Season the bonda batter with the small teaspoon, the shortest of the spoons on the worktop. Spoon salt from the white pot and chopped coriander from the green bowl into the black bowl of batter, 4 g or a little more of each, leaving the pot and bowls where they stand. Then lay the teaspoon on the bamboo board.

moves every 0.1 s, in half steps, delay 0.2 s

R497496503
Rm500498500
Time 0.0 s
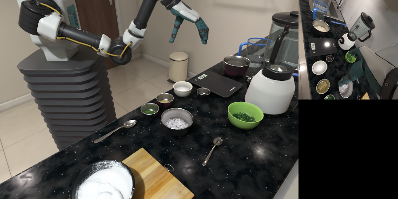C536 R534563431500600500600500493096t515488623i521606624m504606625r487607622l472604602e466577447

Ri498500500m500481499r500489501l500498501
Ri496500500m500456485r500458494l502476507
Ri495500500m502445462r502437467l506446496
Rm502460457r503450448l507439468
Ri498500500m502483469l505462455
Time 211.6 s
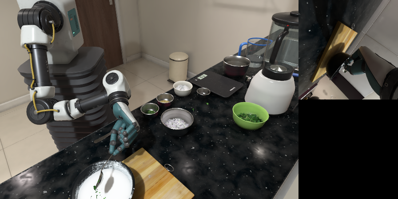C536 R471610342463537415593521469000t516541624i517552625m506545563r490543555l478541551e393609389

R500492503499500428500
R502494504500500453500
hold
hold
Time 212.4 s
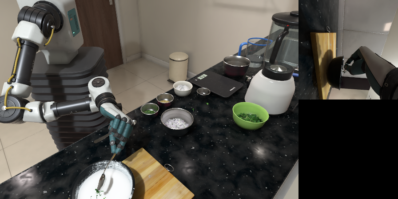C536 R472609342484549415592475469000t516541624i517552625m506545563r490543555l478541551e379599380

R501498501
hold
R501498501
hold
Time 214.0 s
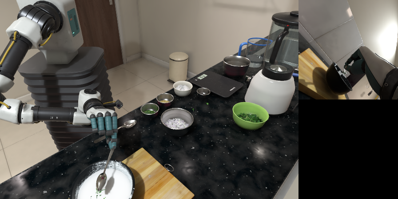C536 R471605341518550415559426468000t516541624i517552626m506545563r490543555l478541551e371583371

R513512504499502578500
R511510502499502575500
R509508503500500576500
R506506503500500579500
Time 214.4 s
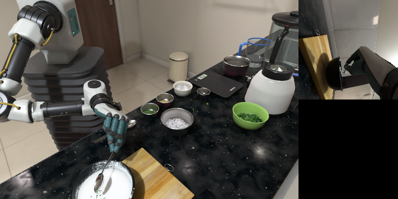C536 R472608341489550414589466469000t516541624i517552626m506545563r490543555l478541551e377594377

R503504503500500582500
R502504504500500585500
R499502504502500589500
R496502502502500595500
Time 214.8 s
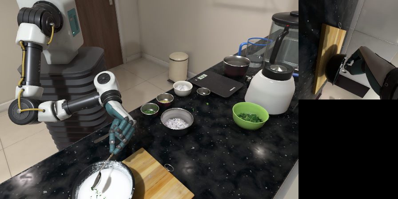C536 R471609341463537415593519468000t516541624i517552626m506545563r490543555l478541551e393608389

R493500502502500598500t503521491i504478490
R489498503502500600500
R492496509499496598500
R501494517498490596500
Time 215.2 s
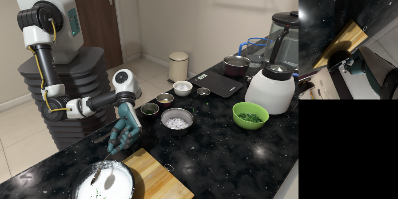C536 R470609342447508415561573469000t516541624i516552626m506545563r490543555l478541551e412613400

R536488544496472578500
R581478578495448550500
R616476599497432524500
R630476604497428509500
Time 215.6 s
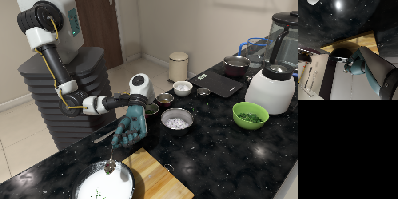C536 R478606349468480407521594473000t516541624i516552626m506545563r490543555l478541551e421617414

R637482594499426501500
R642488585500424500500
R644494577500424503500
R649496572502426507500
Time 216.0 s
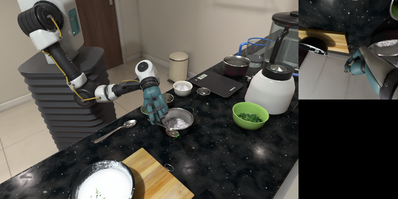C536 R507603369518479404527595484000t516541624i516552626m506545563r490543555l478541551e426619434

R648500566507428522500
R647502562514430543500
R632502554515438560500
R614502545514450567500
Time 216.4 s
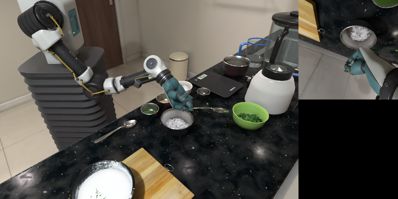C536 R538604383563490423516599500000t515541624i516552626m506545563r490543555l478541551e438613440

R592502536511460565500
R572498528511468553500
R555498521509476544500
R545498517507480537500
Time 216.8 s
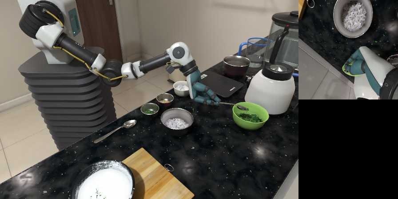C536 R560606392579527445472596506000t515541624i516552626m506545563r490543555l478541551e459593438

R527496512504486523500
R510496507
hold
hold
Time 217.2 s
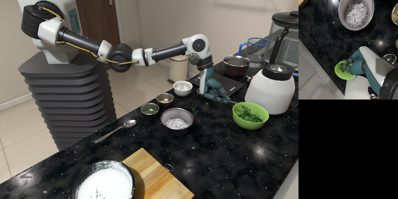C536 R566607394578542454455589505000t515541624i516552626m506545563r490543555l478541551e468580437

hold
hold
hold
R496496502
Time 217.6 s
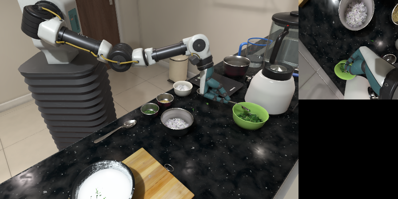C536 R566607394578542454455589506000t515541624i516552626m506545563r490543555l478541551e468580437

hold
hold
R497496503
hold
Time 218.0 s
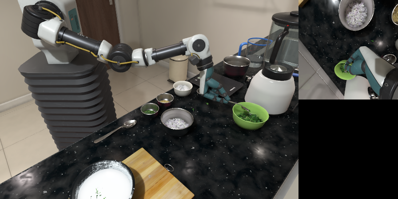C536 R566607394578542454455589506000t515541624i516552626m506545563r490543555l478541551e468580437

hold
R506504511496500507500
R518514519491502513500
R521516525489500515500
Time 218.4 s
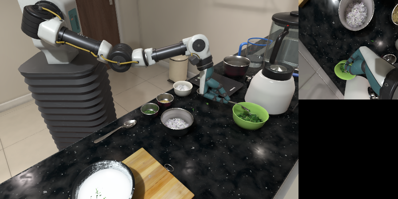C536 R566608394577543453454588505000t515541624i516552626m506545563r490543555l478541551e468579437

R511522518490498510500
R502524507492496503500
R496526502492494500500
R494522500490490502500t503521491i504477489
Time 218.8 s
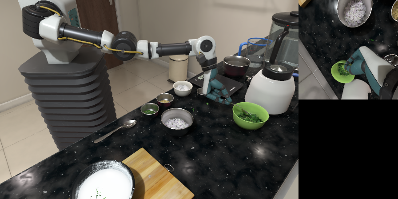C536 R570613397574545451447585498000t515541624i516552626m506545563r490543555l478541551e472569440

R494512500483484506500
R494502500476482511500
R486496503484490515500
R476494505496502516500
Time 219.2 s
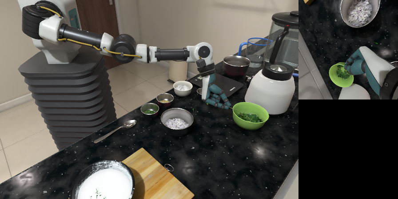C536 R569617397577543453445582484000t515541624i518552626m506545563r490543555l478541551e471572441

R470492505510514512500
R469492507520522508500
R472492504523522499500
R476492505521516489500
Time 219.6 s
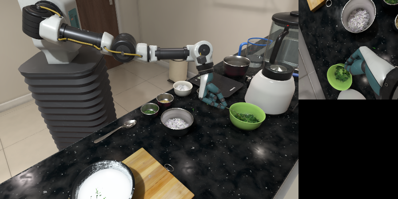C536 R564616398570552450437577491000t515541624i518552626m506545563r490543555l478541551e472570441

R483484506516514482500
R489470509512512478500
R486456506506512479500
R476452505501510484500
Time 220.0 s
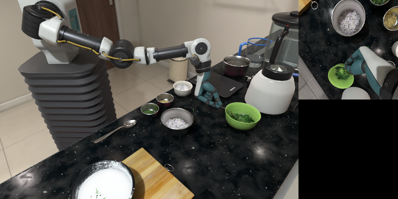C536 R561613398570551449445583508000t515541624i518552626m506545563r490543555l478541551e468579440

R482462502498506490500
Rt505520491
hold
hold
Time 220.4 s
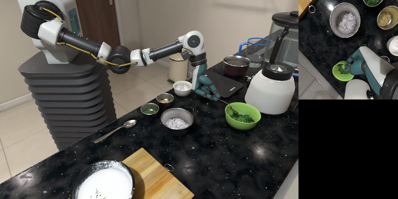C536 R558607399571545447452587511000t514541624i518552626m506545563r490543555l478541551e465584441

hold
hold
hold
hold
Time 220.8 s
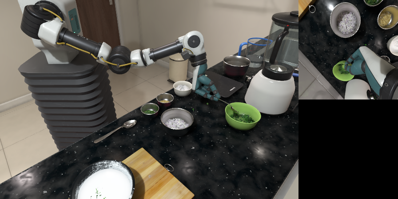C536 R559607399571545446452587510000t515541624i518552626m506545563r490543555l478541551e465584441

R497496503
hold
R499498499t506521491
R502508480500498500500
